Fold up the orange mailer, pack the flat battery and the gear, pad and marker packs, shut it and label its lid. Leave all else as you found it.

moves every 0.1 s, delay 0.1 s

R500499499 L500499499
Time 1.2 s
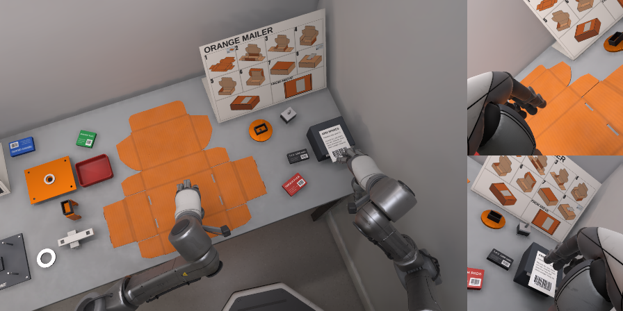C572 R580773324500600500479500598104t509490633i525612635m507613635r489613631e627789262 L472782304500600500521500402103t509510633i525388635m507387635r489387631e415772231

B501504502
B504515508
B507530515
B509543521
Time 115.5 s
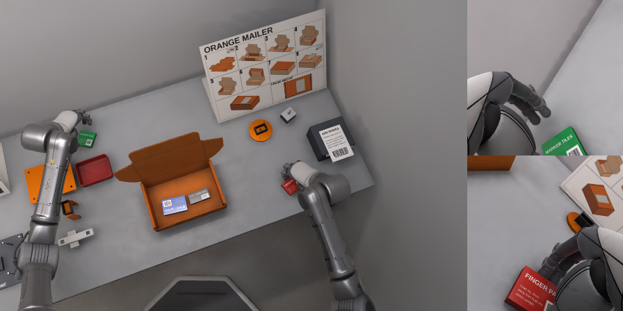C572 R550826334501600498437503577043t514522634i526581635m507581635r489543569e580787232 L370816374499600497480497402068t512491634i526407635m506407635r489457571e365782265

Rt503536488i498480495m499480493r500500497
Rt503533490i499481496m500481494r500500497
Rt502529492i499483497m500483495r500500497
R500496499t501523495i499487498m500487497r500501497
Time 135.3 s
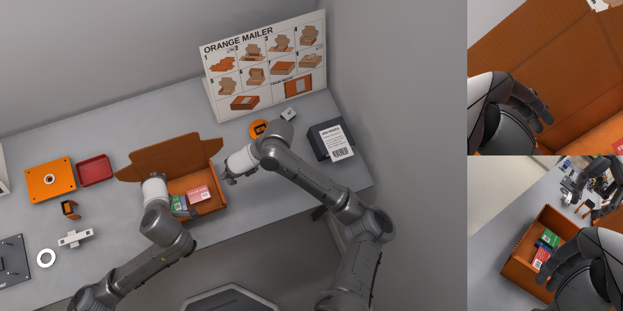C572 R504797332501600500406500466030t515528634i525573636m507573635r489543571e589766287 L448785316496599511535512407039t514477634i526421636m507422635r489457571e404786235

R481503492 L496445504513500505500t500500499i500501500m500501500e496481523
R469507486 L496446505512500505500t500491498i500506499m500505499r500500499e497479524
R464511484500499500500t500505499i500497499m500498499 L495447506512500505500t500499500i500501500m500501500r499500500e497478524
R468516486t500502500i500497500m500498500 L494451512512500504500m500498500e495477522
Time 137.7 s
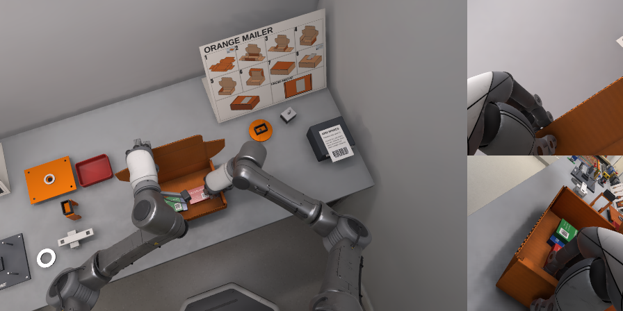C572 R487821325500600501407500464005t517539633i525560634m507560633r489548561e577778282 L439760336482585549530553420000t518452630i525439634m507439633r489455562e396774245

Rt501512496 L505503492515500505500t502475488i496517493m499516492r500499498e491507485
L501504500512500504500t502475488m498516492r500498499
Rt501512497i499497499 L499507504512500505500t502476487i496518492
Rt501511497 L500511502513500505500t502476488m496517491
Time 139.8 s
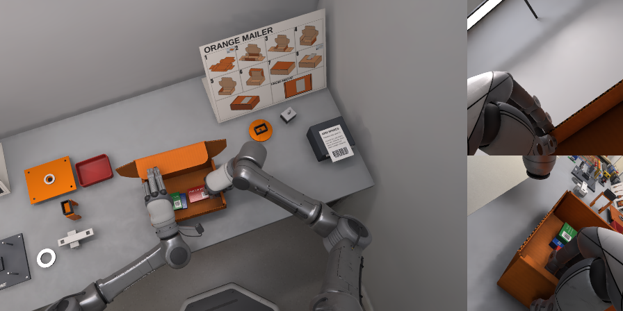C572 R488821325500600502406501465006t517538634i525561634m507560633r489547560e577778282 L443776327466523591508597478000t518452631i523438635m508437635r489453560e389784227

R500499499500500500500 L500500499500500500500t502472483
Rm500499500 Lt502472483
Rt502509497 Lt502472483
Lt502472483
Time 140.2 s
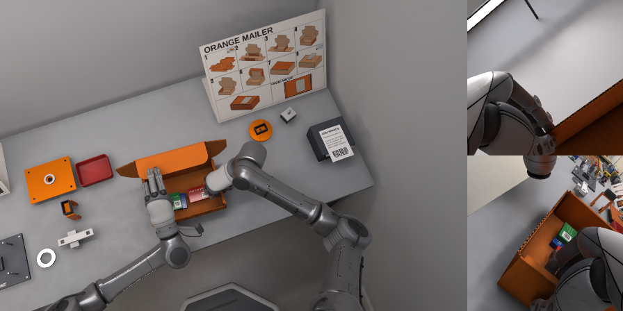C572 R488821325500600502407501465006t517538634i525561634m506560634r489547560e577778282 L443775327466523591508597479000t518452631i524438635m508437635r489453560e389784227

Rt501505499i500498500 L500501500t501482491i499511496m499509496
Rt500501500i500499500m500499500 Lt500497499i500502500m500502500
Rt500499500i500501500m500501500 Lt500501500i500499500m500499500
hold
Rt500499500i500502500m500502500 Lt500501499i500500499m500500499
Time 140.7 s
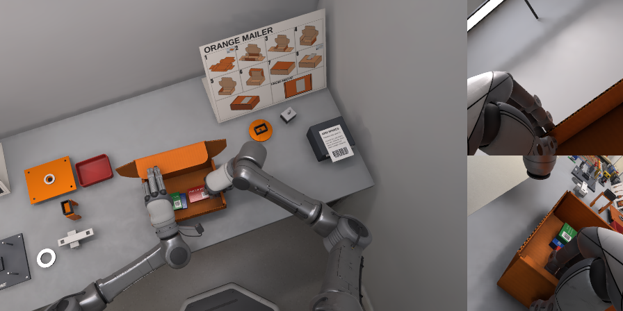C572 R488821325500600502406501465009t516537634i525562635m506561634r489547560e577778282 L443775327466523591508597479002t518454631i525436636m508435635r489453560e389784227

Lt500501500i500500499m500500499
Rt499496500i500504500m500504500 Lt499504500i499497499m500497499
Rt499494500i500505501m500507501r500500503 Lt498509502i500495500m499495500r500502504
Rt499495500i500506501m500507501r500497508 Lt498510502m499495500r500501505
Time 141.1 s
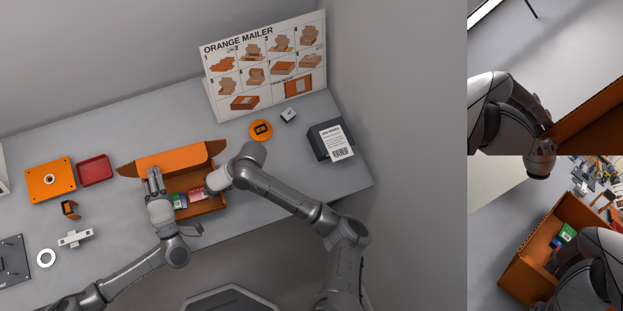C572 R488821325500600502406501465014t516534634i525565634m506564634r489547560e577778282 L443775327466523591508597478008t518456631i524432635m508432635r489453560e389784227

Rm500505501r500498507 Lt498508502i501498500r500501506
Rr500498511 Lt499505502i501500500m499500500r500501506
Ri500501500r500499510 Lt499503501i501501500
Rr500498510 Lr500502504
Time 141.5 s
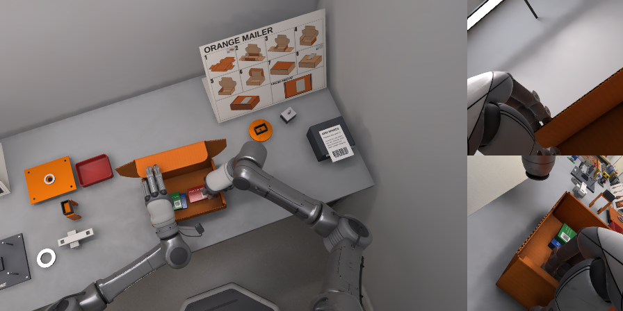C572 R488820325500600502406501465023t515531634i525570636m506570635r489544567e577778282 L443775327466523591508597478022t516466634i525427636m507427635r489455568e389784227

R500504499r500500509 Lt500501500i501502499m499503500
Rr500501508 L500497499496500499500t499505500i500498499m499498500
Rr500502508 L502492496488500496500i500497499m500498500r500500501
L504486493482500494500t499505500m500497500
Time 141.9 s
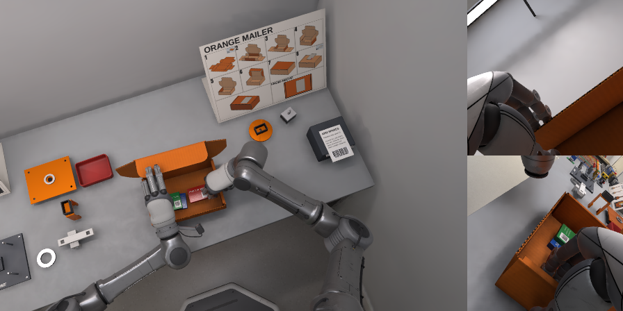C572 R488819325499600503406500465024t515530634i525570635m506570635r490542571e577778282 L443775327467528590510596474027t515469634i526426635m506426636r489457571e389784227

Rr499503507 L505481490481500493500t499506500i500495500m501495500e505504499
L504476488482500493500t499504500i500497500e508502504
L504474486483500494500t499504500i500497500m501496499e510502507
L502477484483502495500m500499499e507500507
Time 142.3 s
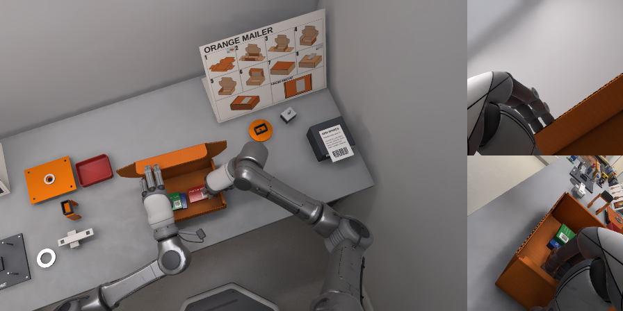C572 R488819325499600503406500465024t515530634i525570635m506570635r489543571e578778282 L445768322471554579519584449038t514475634i526421635m507420636r489457571e391786226

L496484485484506497500m500501500
Rr500502506 L489491488485510500500i499501500m500502500
L484496492486513501500
R499502498497500499500t500499500i500502500m500502500 L482500494488515502500m500501500
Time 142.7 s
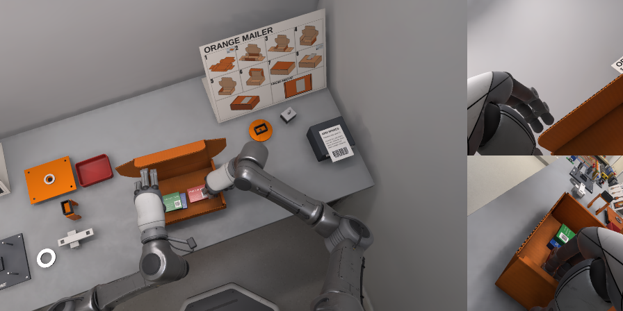C572 R488819326499600503406500465024t515530634i525570635m506570635r489543571e578778282 L443763316482574565512567427039t514477634i525421635m507421635r489457571e386783226

R500492498 L482502494489515502500e458477489
R500481498t500498500i500502500m500502500 L481502494489515502500m500501500
R500471498r500501500 L482502494488515502500t500496500m500501500r500500499
R502469499500499500500t500498500i500502500m500502500r500499495 L482501494488515502500t500499500i500499500r500501500
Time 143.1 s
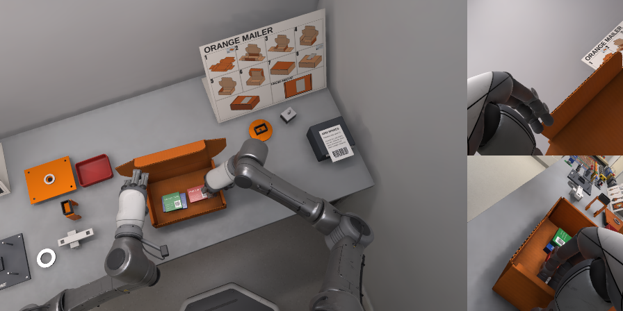C572 R488814325500600501406500465027t515529634i525572635m506572635r489545577e578776283 L436765314492582556495556417039t514477634i525422635m507422635r489457571e373775222

R505472502503497503500t500499500 L482502494489515502500t500501500i500500501r500501500
R506477505505496505500t500499500r500499496 L482502495489516502500t500501500i500501500r500500501
R507483506506495506500 L482503496488515502500i500502500r500499500
R506488506507494506500 L482503496488515501500
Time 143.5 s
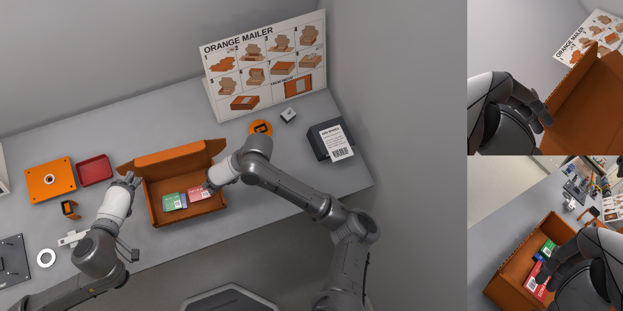C572 R490803327495600506408498461030t515528634i525574635m506574635r489544572e581772285 L429766311500591542474541413038t514476634i525422635m507422635r489457572e357761217

R506492505507494506500 L482503496488515501500
R507494505507495506500t500499500m500501500 L482503496489515502500i500499500
R507495506507495506500 L483503496489515502500i501500500
R507495506507494506500 L483503496489516502500
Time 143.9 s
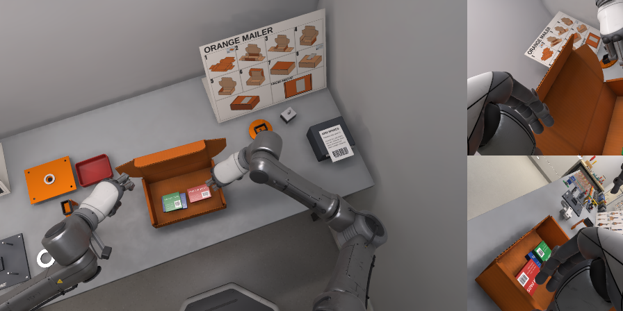C572 R492800330485598515412494453031t515527634i525574635m506574635r489544571e585771284 L422768309504596526454525415037t514476634i525422635m507422635r489456571e346742214

R507495506508494506500 L483504497491517503500i500501500
R507496506508495506500i500501500 L484506498495517504500i500499500e492464501
R507496506507495506500 L487506498501517504500t500495499i499501500m500502500r500500499
R507495506507495506500 L489507499506516505500t500499500i500499500m500501500r500501500
